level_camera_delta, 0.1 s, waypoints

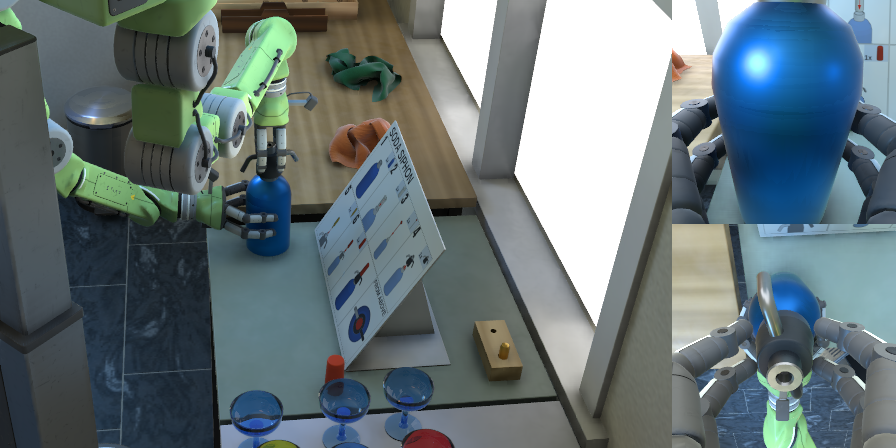R -76 1042 1661, 0 100 0, 13 0 -99, 48, tips 18 -32 147, 18 32 146, -18 32 146, -18 -32 147. L -77 1170 1661, 99 9 11, 11 0 -99, 84, tips 18 51 147, 18 -49 146, -18 -50 146, -18 51 146. Base. Camera 1997, 3 58 81, 100 -5 0

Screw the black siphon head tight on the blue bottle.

R500500500500500500483t500511500i500489500m500489500r500511500 L500500500501500499486t500479499i500536494m500537494r500461494 B500500500
